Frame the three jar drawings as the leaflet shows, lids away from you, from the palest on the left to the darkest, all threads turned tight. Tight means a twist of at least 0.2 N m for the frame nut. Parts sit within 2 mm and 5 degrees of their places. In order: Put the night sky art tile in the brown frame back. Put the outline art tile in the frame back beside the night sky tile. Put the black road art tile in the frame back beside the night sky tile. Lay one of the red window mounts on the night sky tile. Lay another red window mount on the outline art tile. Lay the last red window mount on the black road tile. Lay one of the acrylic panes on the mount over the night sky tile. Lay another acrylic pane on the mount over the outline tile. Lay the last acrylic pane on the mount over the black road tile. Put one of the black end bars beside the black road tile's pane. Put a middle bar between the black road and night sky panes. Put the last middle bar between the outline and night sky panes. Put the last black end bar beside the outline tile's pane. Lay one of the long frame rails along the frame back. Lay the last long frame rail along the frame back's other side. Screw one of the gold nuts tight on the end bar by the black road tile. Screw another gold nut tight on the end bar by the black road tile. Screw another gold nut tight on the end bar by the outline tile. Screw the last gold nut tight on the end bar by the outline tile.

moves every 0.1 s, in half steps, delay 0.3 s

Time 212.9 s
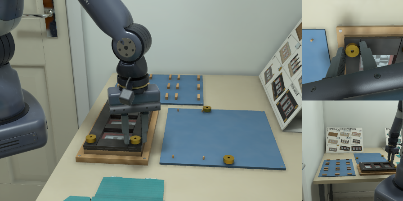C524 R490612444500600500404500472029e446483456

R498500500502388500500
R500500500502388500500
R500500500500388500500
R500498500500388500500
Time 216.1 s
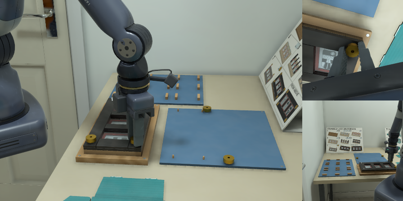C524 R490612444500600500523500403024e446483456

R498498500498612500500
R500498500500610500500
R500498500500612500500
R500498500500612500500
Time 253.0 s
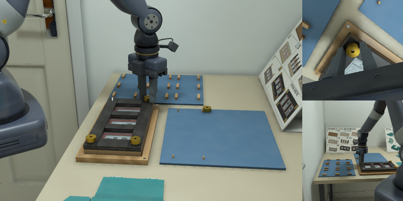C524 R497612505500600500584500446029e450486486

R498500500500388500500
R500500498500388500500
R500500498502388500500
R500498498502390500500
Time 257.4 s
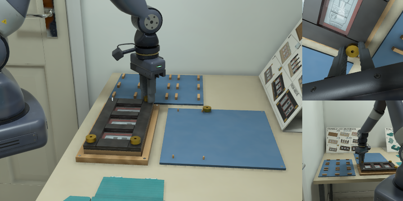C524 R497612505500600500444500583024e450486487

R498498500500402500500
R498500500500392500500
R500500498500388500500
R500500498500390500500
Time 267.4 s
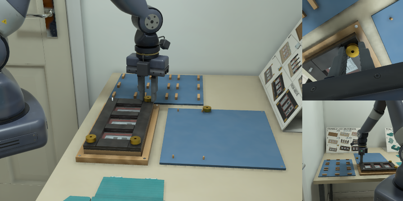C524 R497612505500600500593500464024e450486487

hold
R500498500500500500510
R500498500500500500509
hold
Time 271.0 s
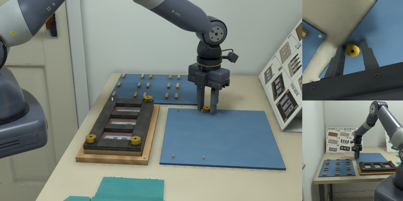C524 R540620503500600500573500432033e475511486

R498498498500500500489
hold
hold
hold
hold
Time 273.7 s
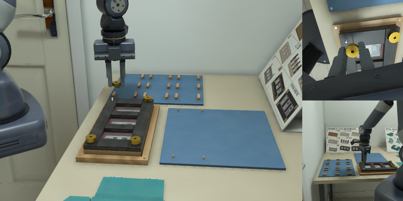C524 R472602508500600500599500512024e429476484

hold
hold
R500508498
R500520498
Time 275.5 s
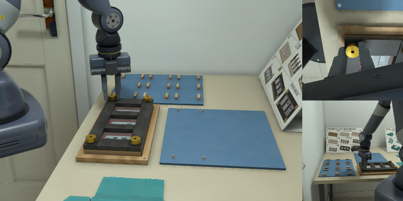C524 R471612508500600500598500519024e436479488

R500502498500612500500
R500502498500614500500
R500500498500614500500
R500500500500614500500
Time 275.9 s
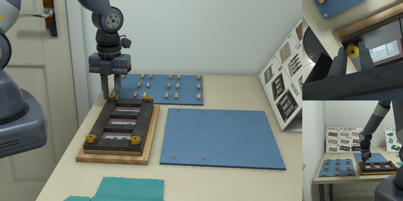C524 R471612508500600500590500457024e436479488

R500500500500614500500
R500500498500610500500
R500500498500610500500
R500500498498614500500
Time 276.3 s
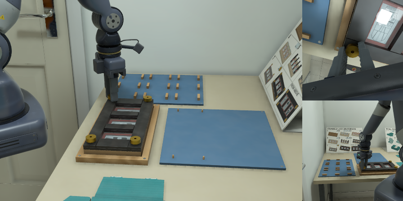C524 R471612508500600500528500404024e436479488

R500500498498612500500
R500500498500610500500
R500500498500612500500
R500500498498612500500
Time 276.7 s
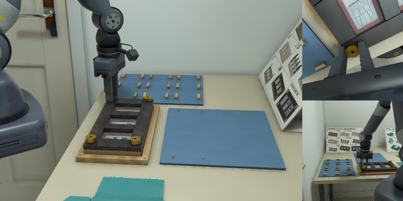C524 R471612508500600500457500410024e436479488

R500500498498610500500
R500500498500610498500
R500500498500610498500
R500500498498608500500
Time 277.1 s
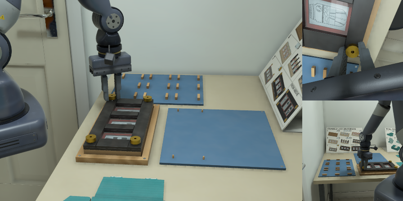C524 R471612508500600500402500481024e436480488

R500500498498590500500
R500500498500564500500
R500500498500532500500
R500500498500510500500
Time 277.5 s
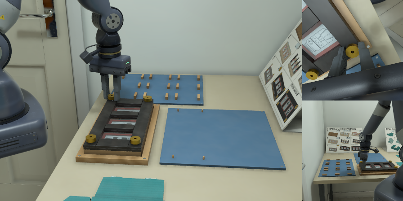C524 R471612508500600500418500557024e436480488

hold
hold
R500500498500476500506
R500500498500450500500
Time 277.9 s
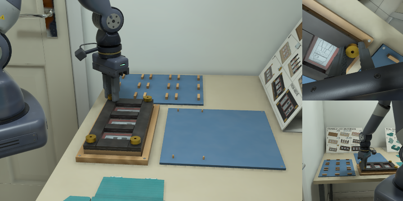C524 R471612508500600500432500574024e436479488

R500500498500424500500
R500500500500402500500
R500500500502390500500
R500498500502390500500
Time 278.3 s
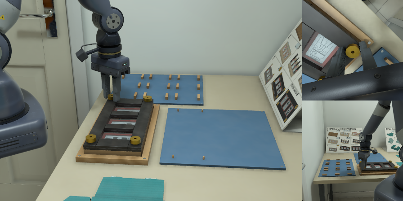C524 R471612508500600500420500560030e436480488

R500498498500390500500
R500500500500388500500
R500500500500388500500
R500500500500390502500
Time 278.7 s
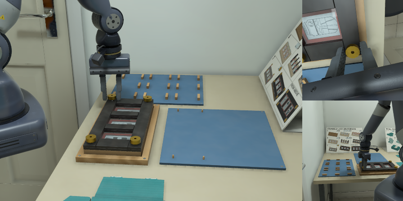C524 R471612508500600500401500487030e436479488

R500498498500388502500
R500498498502388500500
R498500498502388500500
R500500498500390500500
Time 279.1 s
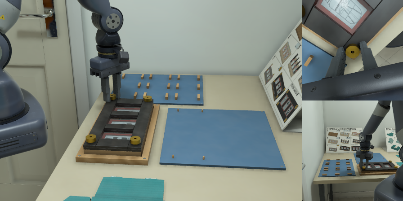C524 R471612508500600500451500413030e436480488

R500500500500388500500
R500498500500390500500
R500500500500390500500
R500500498500390502500
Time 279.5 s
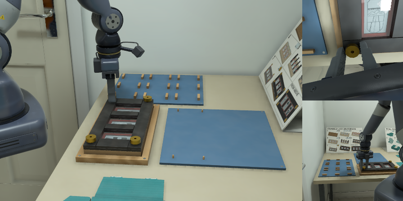C524 R471612508500600500522500403030e436479488

R500500498500388502500
R500498498502388500500
R500498498502390500500
R500500498500388500500
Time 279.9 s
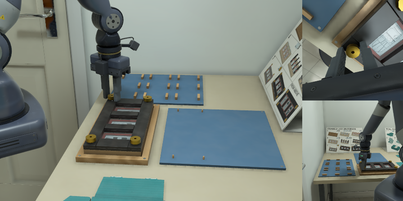C524 R471612508500600500592500460030e436480488

R500500500500388500500
R500500500500388500500
R500498498500388500500
R500500498502388500500
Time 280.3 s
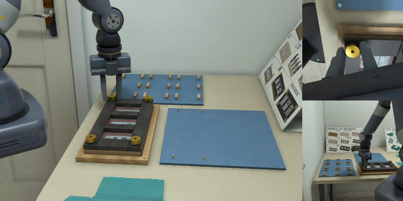C524 R471612508500600500592500540030e436480488

R498500500502390500500
R500500500500392500500
R500498498500412500500
R500498498500440500492
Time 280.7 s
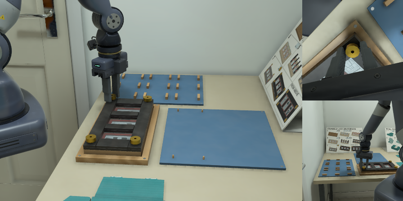C524 R471612508500600500532500595030e436480488

R500500498500488500500
R500500500500536500500
R500500500500576500500
R500500500500600500500
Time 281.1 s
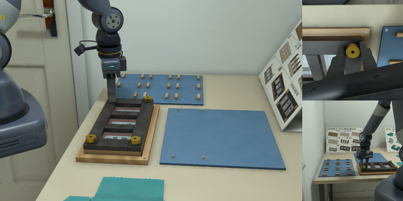C524 R471612508500600500478500598024e436479488

R500500500500608500500
R500500500500612500500
R500500500500612500500
R500500500500610500500
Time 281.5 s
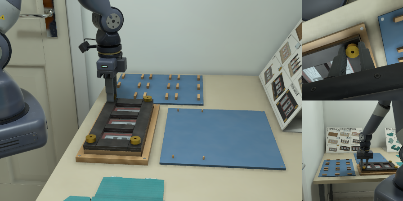C524 R471612508500600500526500597024e436480488

R500500498498610500500
R500500498498612500500
R500500500500612500500
R500500500500612500500
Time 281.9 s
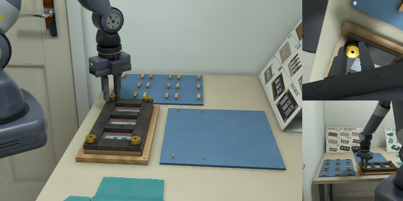C524 R471612508500600500593500536024e436480488

R500500500500612500500
R500500500500612500500
R500500500500610500500
R500500500498612500500
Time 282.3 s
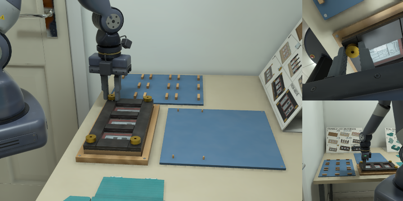C524 R471612508500600500594500466024e436480488

R500500500498612500500
R500498500500612498500
R500498500500612498500
R500498500500610500500
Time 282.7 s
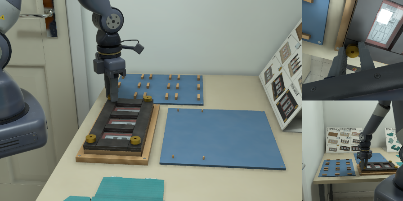C524 R471612508500600500538500407024e436480488

R500498500500612500500
R500498500500612500500
R500498500500612500500
R500498500500610500500
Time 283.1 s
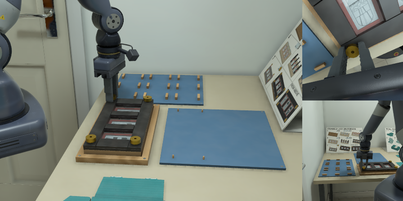C524 R471612508500600500448500414024e436480488

R500498498500610498500
R500498498500610498500
R498498498500610500500
R498498498500606500500
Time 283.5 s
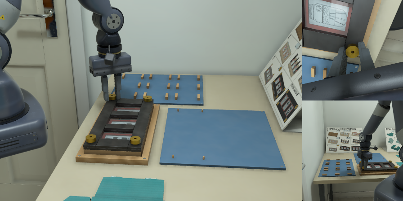C524 R471612508500600500404500471024e436480488

R500498500500590500500
R500498500500564500500
R500498500500536500500
hold
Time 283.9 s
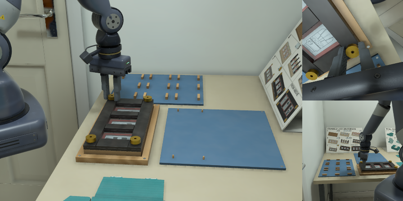C524 R471612508500600500413500550024e436479488

hold
R500498498500476500506
R500498498500450500500
R500498498500422500500
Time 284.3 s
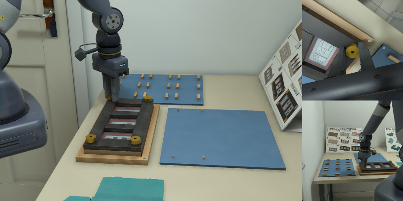C524 R471612508500600500432500574024e436480488

R500498498500402500500
R500498498500392500500
R500498498500390500500
R498500500500390502500
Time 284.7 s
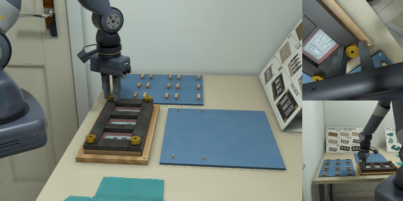C524 R471612508500600500407500537024e436480488

R498500500500388502500
R500500498502390500500
R500500498502390500500
R500500498500390500500
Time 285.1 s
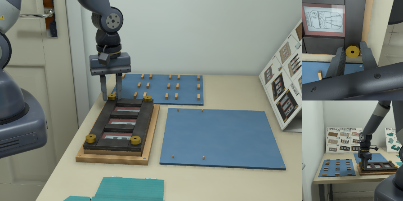C524 R471612508500600500410500457030e436480488

R500498500500388500500
R500498500500388500500
R500500500500390500500
R500500498500388502500
